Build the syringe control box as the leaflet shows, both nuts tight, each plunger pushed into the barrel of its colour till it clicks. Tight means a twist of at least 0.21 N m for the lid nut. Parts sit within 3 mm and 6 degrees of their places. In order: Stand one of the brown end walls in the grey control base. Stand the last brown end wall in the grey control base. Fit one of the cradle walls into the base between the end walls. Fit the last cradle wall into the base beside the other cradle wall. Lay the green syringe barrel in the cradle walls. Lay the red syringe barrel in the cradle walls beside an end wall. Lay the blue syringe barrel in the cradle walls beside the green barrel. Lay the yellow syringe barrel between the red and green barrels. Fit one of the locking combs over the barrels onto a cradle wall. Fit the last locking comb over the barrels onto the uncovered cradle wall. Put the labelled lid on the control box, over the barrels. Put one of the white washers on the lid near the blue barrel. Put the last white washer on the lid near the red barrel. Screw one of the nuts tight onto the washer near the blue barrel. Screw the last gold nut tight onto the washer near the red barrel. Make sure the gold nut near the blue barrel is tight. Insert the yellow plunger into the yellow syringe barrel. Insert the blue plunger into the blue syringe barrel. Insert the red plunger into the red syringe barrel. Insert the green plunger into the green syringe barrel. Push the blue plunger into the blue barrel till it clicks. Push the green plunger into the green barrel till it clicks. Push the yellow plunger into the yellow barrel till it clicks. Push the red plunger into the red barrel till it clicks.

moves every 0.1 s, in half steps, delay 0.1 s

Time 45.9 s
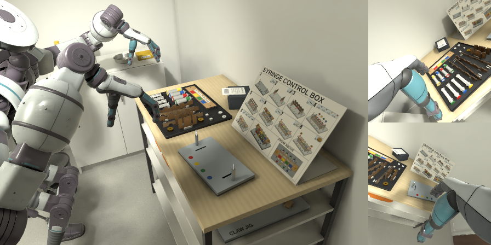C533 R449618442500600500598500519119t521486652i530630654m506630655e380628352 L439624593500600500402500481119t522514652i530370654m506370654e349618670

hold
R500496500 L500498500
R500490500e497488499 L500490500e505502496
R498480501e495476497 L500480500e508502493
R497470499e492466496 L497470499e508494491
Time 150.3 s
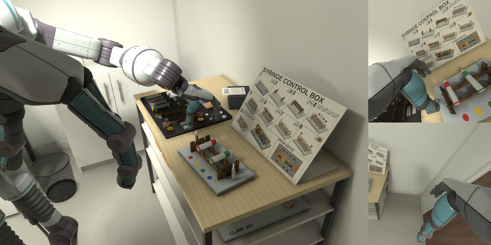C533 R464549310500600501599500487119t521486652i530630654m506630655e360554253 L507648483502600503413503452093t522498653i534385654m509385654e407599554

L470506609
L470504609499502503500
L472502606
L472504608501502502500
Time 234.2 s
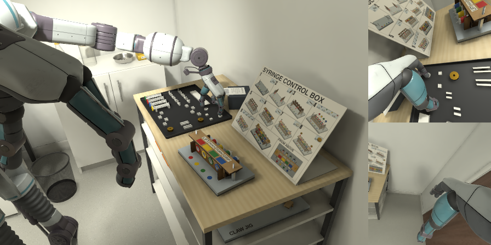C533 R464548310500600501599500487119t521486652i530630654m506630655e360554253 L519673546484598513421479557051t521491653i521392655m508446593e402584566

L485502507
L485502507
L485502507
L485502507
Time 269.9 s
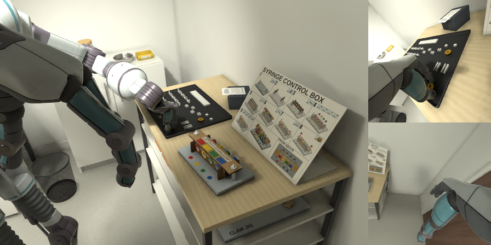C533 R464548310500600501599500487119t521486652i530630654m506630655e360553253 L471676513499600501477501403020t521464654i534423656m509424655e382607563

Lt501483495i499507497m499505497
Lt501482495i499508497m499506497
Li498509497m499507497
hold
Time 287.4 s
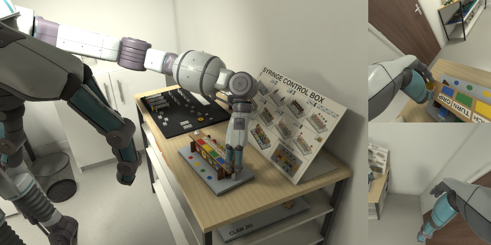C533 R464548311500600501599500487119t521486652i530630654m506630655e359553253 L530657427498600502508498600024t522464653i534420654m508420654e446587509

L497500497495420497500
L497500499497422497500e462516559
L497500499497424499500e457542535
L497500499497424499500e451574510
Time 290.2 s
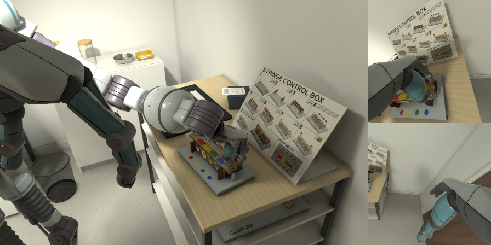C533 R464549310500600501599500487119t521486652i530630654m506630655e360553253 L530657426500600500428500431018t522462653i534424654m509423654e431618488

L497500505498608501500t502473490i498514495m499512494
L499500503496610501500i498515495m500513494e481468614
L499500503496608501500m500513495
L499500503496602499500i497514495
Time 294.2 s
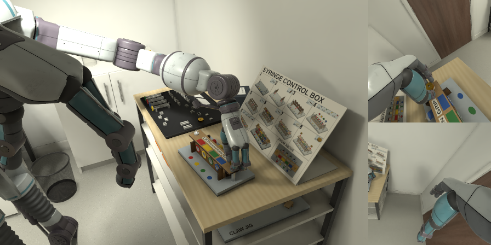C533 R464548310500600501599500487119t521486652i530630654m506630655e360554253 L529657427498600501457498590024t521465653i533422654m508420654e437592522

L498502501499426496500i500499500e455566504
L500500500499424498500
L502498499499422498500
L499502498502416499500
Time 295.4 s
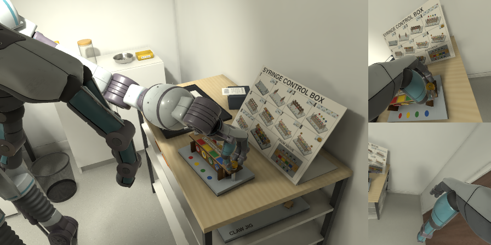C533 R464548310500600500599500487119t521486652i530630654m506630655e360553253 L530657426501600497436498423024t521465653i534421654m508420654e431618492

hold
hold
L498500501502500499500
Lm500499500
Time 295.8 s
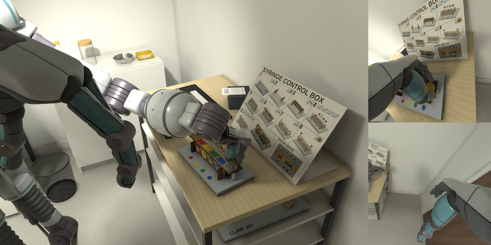C533 R464548310500600500599500487119t521486652i530630654m506630655e360553253 L529657426501600499452500412025t521465653i534420654m508420654e433617480

Lm501500501
L500500500500502500500t500496501i500503501m501503501
L501500502500506500500t500496500
L501500502500512500500t500495500i500505500m500501500e502496518
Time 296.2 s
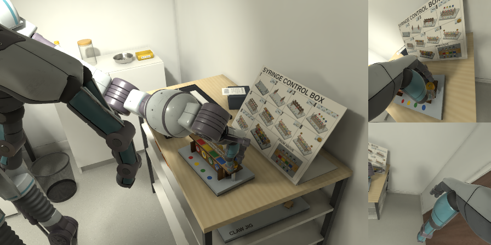C533 R464549310500600501599500487119t521486652i530630654m506630655e360553253 L529657426501600499452500412022t521464653i534421655m509421655e432618481

L500502500500522500500t501495499i500503499m500503499
L501502502500552500500t501485496i499507498m499508497
L498502501500586500500t502477492i498510496m499511495e482498605
L497502503500606500500t502476492i498511496m499512495
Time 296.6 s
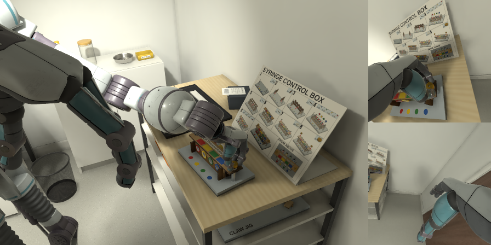C533 R464549310500600501599500487119t521486652i530630654m506630655e360553253 L530657426500600500429500429018t522462653i534424655m509422655e432617488

L497502505498610501500t502478493
L497502505498610501500t501478493e481466616
L497502503496608501500t501477492
L497502505496600501500
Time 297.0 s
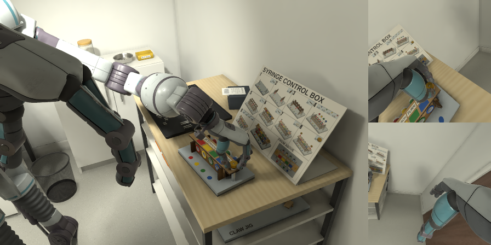C533 R464548310500600501599500487119t521486652i530630654m506630655e360553253 L529657426500600502400500500017t522461653i534424654m509422654e428613511

L499500503496590499500t501478492e504450564
L499500503496582499500
L501500504496576501500
L501502502497574503500e521460508
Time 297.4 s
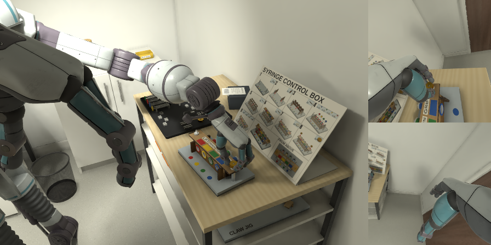C533 R464548310500600501599500487119t521486652i530630654m506630655e360554253 L529658427500600501420500560017t522460653i534424654m508422654e429603524

L501502502499574503500e534448500
L501500502498574501500e540448487
L503500501499574503500t500477492i498511496m500513494
L503502501499578503500
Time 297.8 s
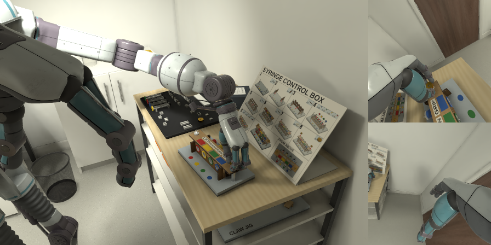C533 R464548310500600500599500487119t521486652i530630654m506630655e360554253 L529657427500600500462500592017t522460652i534424654m508422654e436593525

L503502501501582502500
L502502499501586502500
L504502499503594501500
L504502499503600501500t501476492e559454365
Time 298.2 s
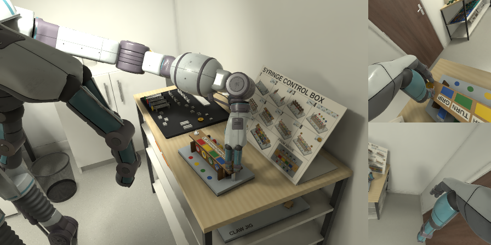C533 R464548310500600500599500487119t521486652i530630654m506630655e360553253 L529658427500600500521500598017t521460652i533424654m509422654e443591511

L503502497503602501500m499514495
L503502497503600501500
L501502496504572501500t500475491
L501502496504532501500
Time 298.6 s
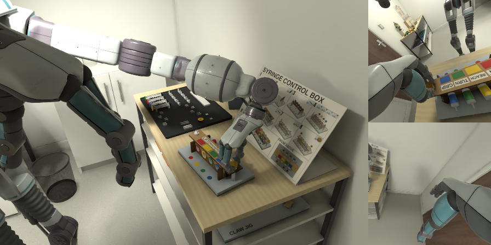C533 R464548310500600500599500487119t521486652i530630654m506630655e360553253 L530657427500600499580501560017t522460653i533424654m509422654e453582482

L499502498504508501500
Lt500476492m499513495
Lt500478493i499509497m500512495
L501502496503498501500t500490497i500504499m500505498
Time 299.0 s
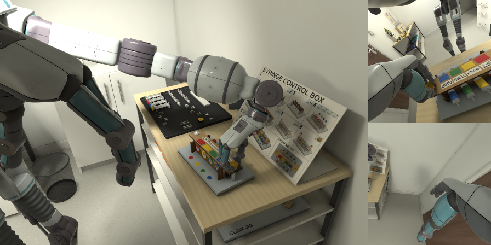C533 R464548310500600500599500487119t521486652i530630654m506630655e360553253 L530657427500600500584500555017t521460653i533424654m509422654e455579475

L501502497501496502500t501500500i500499500m501500500
L501502497500490500500m499500500
L499502498500484500500t500501500i499499500m500499500
L498502501500460500500i500499500
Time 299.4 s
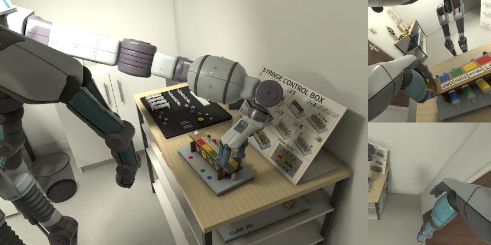C533 R464548310500600501599500487119t521486652i530630654m506630655e360553253 L530657427500600501581500559020t522462653i534423654m509421655e455579475

L499500503500426500500t499501500i500498500m500498500e472538625
L499500503498402501500i500498500
L497496503496396499500
L497496503496400499500e443534633
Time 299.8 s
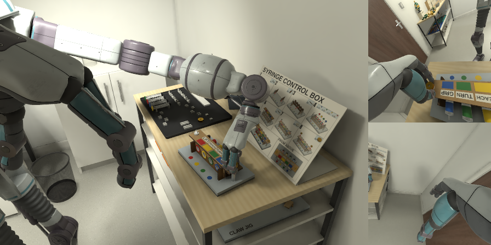C533 R464548310500600501599500487119t521486652i530630654m506630655e360554253 L530658427499600503539498592024t521464653i534420654m509419655e450586496

L496496501495408497500t500500499i500501500
L497500499495414497500
L497500499496418499500
L497500499496422499500t500501500e458526552
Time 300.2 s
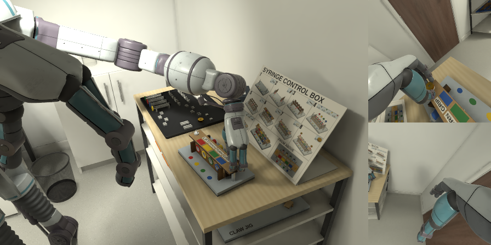C533 R464548310500600501599500487119t521486652i530630654m506630655e360554253 L530657427499600502474498597024t521464652i534421654m509419655e440591519

L497500499497426497500e452556526
L497504499499426498500e454568507
L500500500499424498500i500499500
L500498500499422498500
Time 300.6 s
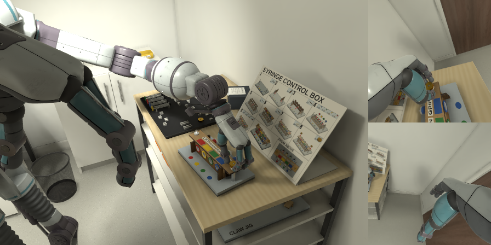C533 R464548310500600501599500487119t521486652i530630654m506630655e360554253 L529657427498600500428499569024t521465652i534421654m509418655e431600525

L499500498501418497500i500499500
L499502498501412497500
L502502499502404499500
L502502499502396499500
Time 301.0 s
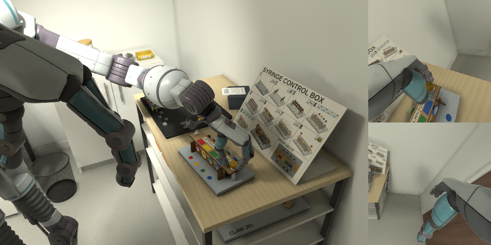C533 R464548310500600501599500487119t521486652i530630654m506630655e360554253 L529657427499600498401499515025t521465652i534420654m509419655e428608520

L503500497504392499500e516534396
L501500496504390501500
L503498497504390501500
L501502497505392503500e527504365
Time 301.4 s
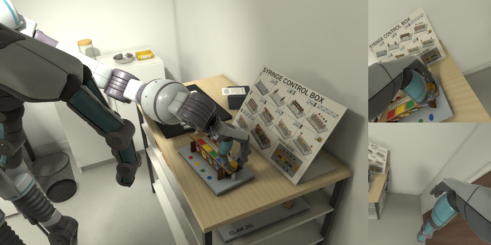C533 R464548310500600500599500487119t521486652i530630654m506630655e360553253 L530657426500600496419498441025t521465653i534420654m509419655e430616501

L499502498507422502500t500500501
L499498498506464500500i500499501
hold
L499500503i500499500
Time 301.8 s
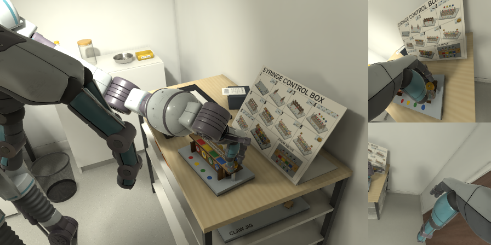C533 R464549310500600501599500487119t521486652i530630654m506630655e360553253 L530657426501600498453499412026t521465653i534419655m509419655e433617482

Lt500501500
hold
Lt500497500i500503500m500503500
L500500500500502500500t500494500i500504500m500505500
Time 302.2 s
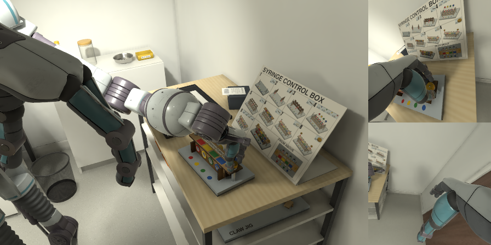C533 R464548310500600500599500487119t521486652i530630654m506630655e360553253 L529657426501600499452500412027t521466653i534419654m509419655e433617481

L499500503500506500500i500505500m500505500
L499500503500512500500t500498500i500503500m500502500
L501500502500526500500t501487496i499505498m500505497
L500502500500562500500t502476492i498510496m500509495
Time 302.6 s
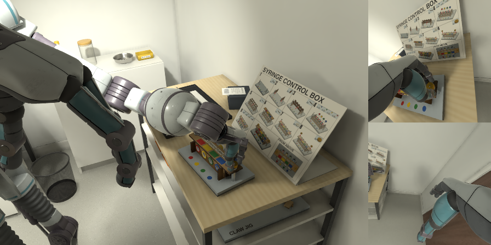C533 R464548310500600501599500487119t521486652i530630654m506630655e360553253 L529657426501600499447500415020t521463654i534422655m509423655e433617483

L499502503500592500500t502476492m500509496e482492613
L499500504500606500500t502477492i498510497m500510496
L499500504498610501500t502476492i498511497m499511496
L499500503496610499500e481466614
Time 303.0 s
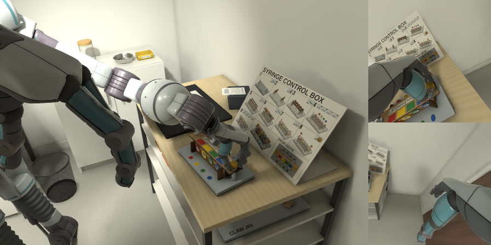C533 R464548310500600501599500487119t521486652i530630654m506630655e359553253 L529658426500600501406500465016t522460653i533423654m509424654e430615502

L499500503496606499500t501477492
L501500502496598499500t500478492m500510496e498452577
L501500502496590501500t500480493e511444559
L501500502496582501500i499511497m500509497
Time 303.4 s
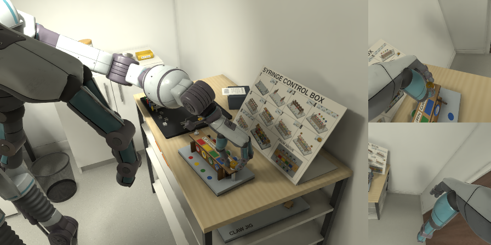C533 R464548310500600501599500487119t521486652i530630654m506630655e360553253 L529658427500600501407499537015t523459653i533423654m508424654e428607521

L501500502496576501500t499481494i499510497
L500500500496574501500e525452506
L500500500498572501500t499482494e537440498
L500500500499572503500t500483494i498508497
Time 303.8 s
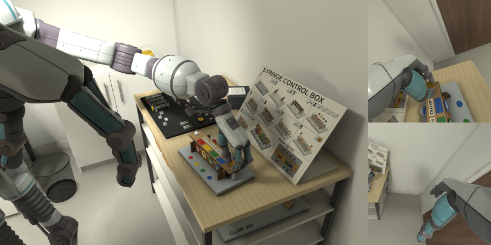C533 R464548310500600500599500487119t521486652i530630654m506630655e360554253 L529658427500600501441500581015t522459653i534423654m508423654e432597526

L502500499499572503500m501509496
L502500499499576503500t500484495
L502500499501582502500
L502500499501588502500t501481494
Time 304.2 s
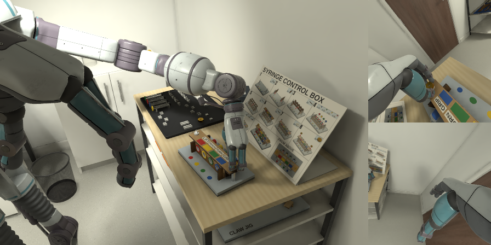C533 R464548310500600500599500487119t521486652i530630654m506630655e360554253 L530658427500600500491500600016t521460653i534424654m509423654e439592519

L501502497503594501500e555466387
L501502497502600499500
L501502497504600501500
L501502497504596501500t501479493i498509497m499510496
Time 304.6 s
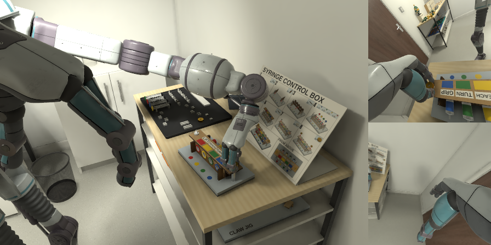C533 R464548310500600500599500487119t521486652i530630654m506630655e360554253 L530658427501600498557501582016t521460653i534424654m509423654e450586497

L499500498504568501500
hold
L498500501506506500500
L498500501
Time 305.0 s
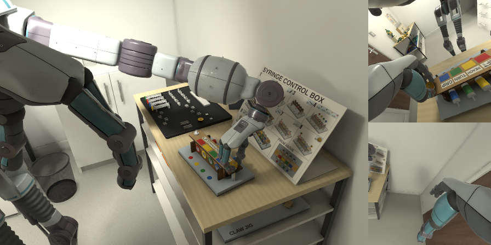C533 R464549310500600501599500487119t521486652i530630654m506630655e360554253 L530658427500600499584501554016t522460653i534424654m508424654e455579475

Lt500482494i499508498m500508497
L499502498502496499500t500492498i499503499m500503499
L499502498502494499500t501500500i500499500m501500500
L499502498502490499500t500501500m500499500
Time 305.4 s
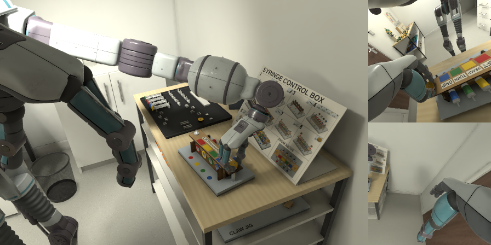C533 R464548310500600501599500487119t521486652i530630654m506630655e360554253 L530658427500600500583500555017t522461653i534423654m508424654e455579475

L500502500500484500500i500499500m500499500
L499502503500454500500t500500499i500499500m500498500e486518574
L499500503500420500500t500501500i500498500m500497500
L497498505498402501500i500498500
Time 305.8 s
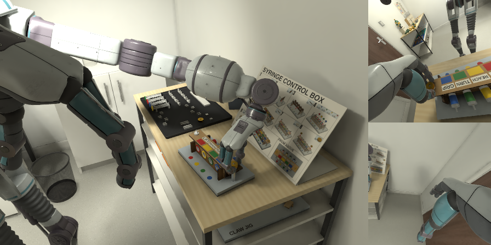C533 R464549310500600501599500487119t521486652i530630654m506630655e360554253 L530658427500600502568499573022t521464653i534421654m508422654e454581482

L495500504496396501500t501500500
L497498503496400499500i499500500e444534632
L498496501495408497500i500501500
L497498499497414497500
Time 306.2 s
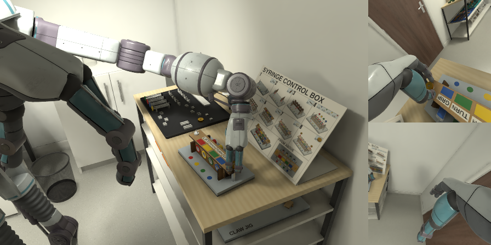C533 R464548311500600501599500487119t521486652i530630654m506630655e359553253 L530657427499600502503498600024t522464653i533420654m508420654e444590510

L497500499497420499500
L497500499496424499500t500501500e459530549
L499500498497424497500e451562524
L499502498499422496500e445588499
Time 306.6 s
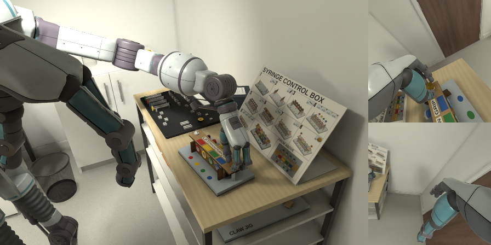C533 R464548310500600501599500487119t521486652i530630654m506630655e359553253 L529657427498600500448499585024t522464653i534421654m508420654e436592524

L502496499499420496500e453578486
L500498500499416498500
L500500500501412497500
L501502497501408497500
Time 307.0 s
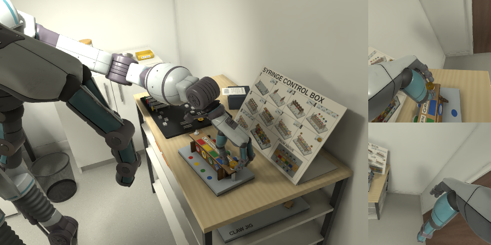C533 R464548310500600501599500487119t521486652i530630654m506630655e360553253 L529657427498600498409499542025t522465653i534421654m508419654e427607522

L501502497502402499500
L501500497504394499500
L502498499504390499500e518530389
L503498497504390499500
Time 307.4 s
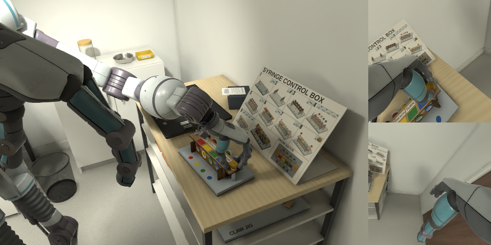C533 R464548310500600500599500487119t521486652i530630654m506630655e360553253 L529658427499600497404498471025t522465653i534420654m508420654e426617508

L504498499504390501500
L501500496504398501500e529496370
L501500496506434500500
L502498499506474500500i500499500m500499500
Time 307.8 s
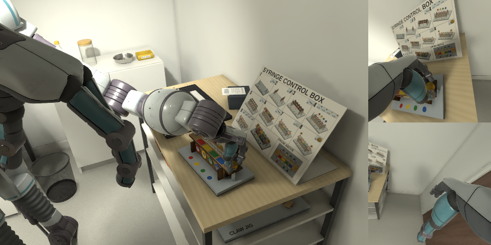C533 R464548310500600500599500487119t521486652i530630654m506630655e360553253 L529658426501600497448498414025t522465653i534421654m508420654e430620484

Lt499500500m501499500
hold
Li500499500
L499500498
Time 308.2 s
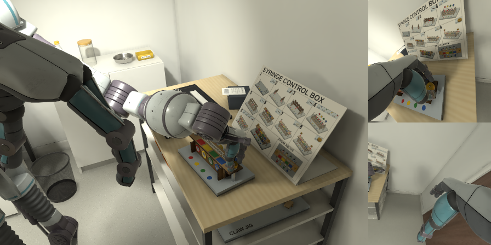C533 R464548310500600500599500487119t521486652i530630654m506630655e360553253 L529657427501600499452499412026t522465653i534420654m509419654e431619479

hold
hold
L500498500
hold
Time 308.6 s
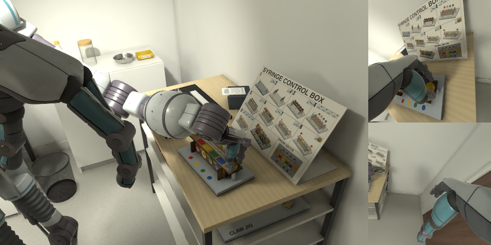C533 R464548310500600501599500487119t521486652i530630654m506630655e360553253 L529657426500600499452500412026t521465653i534419654m509419654e431619479

hold
hold
L500502500500502500500t500497500i500502500m500502500
L500502500500506500500t500495500i500503500m500504500
L500500500500510500500i500503500
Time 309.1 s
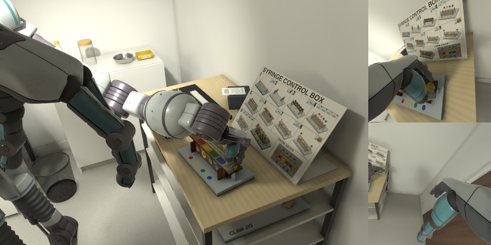C533 R464548310500600501599500487119t521486652i530630654m506630655e360553253 L529657426500600499452500413024t521464653i534420654m509420654e431619479

L500500500500520500500t500501500i500504500m500501500
L500502500500554500500m500499500
L499502503500588500500t500494499i499501500m500502499e481500609
L497502503500606500500t502482495i498506498m500508497
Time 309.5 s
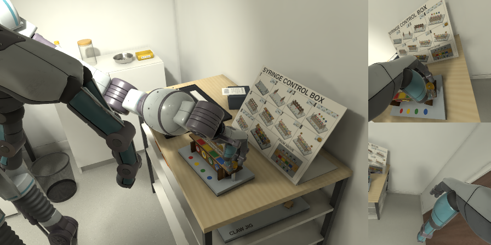C533 R464549310500600501599500487119t521486652i530630654m506630655e360553253 L530658426500600500429500429022t521464653i534423654m509420654e430620485

L497498503497610499500t503471491i498511496m499513495
L499498503496610499500t503470489i498514495m499514494e482468618
L499498503496608499500
L501498502496600499500t501474490
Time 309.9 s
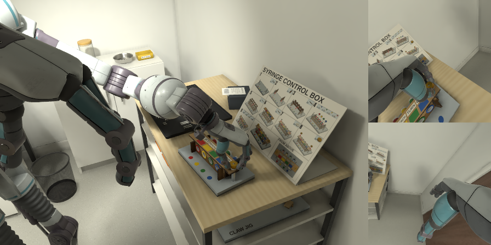C533 R464548310500600501599500487119t521486652i530630654m506630655e360554253 L529658426499600501400499500016t523459653i534424654m508423654e427616510

L501498502496592501500t501475491i498512496m500513495
L502498499496586501500t501476491m500512495
L502498499496582501500t501477492i498511497m500512496e527440531
L499498498496580501500t501479493i498510497m500511496e542420524
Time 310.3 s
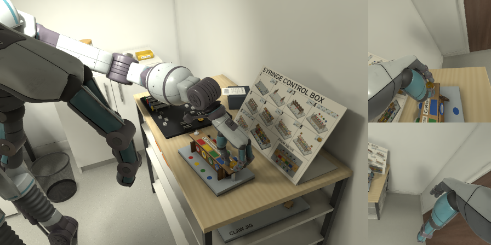C533 R464548310500600500599500487119t521486652i530630654m506630655e360553253 L529658427500600501421499562015t522459653i534424654m509422654e428607522

L501498497496576501500i498509497e549414509
L502498499498574501500t501480494m500511496e544442486
L502498499499574503500t501481493i499508497m500510496
L502498499499578503500t501481494
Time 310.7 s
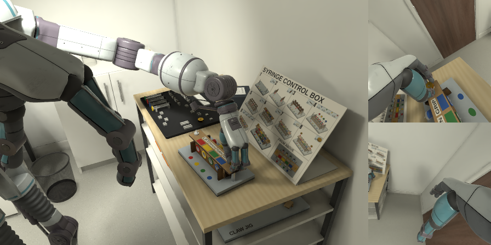C533 R464549310500600500599500487119t521486652i530630654m506630655e360553253 L529658427500600501466499594016t521460653i534424654m509422654e437592524

L501500497499584503500t501482494m499509496
L501500497501590502500t501481494i498507498
L503500497503596501500
L503500495503600501500t501480493i498508497m500510496e559452359
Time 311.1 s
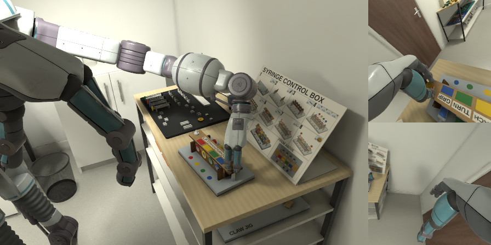C533 R464548310500600500599500487119t521486652i530630654m506630655e360554253 L530658427500600499527500596016t521460653i534424654m508423654e444590509

L503500495504602501500
L503500495504594501500
L501498496505560503500t500479493i498510497
L499498496t500477492i498511497m500511496
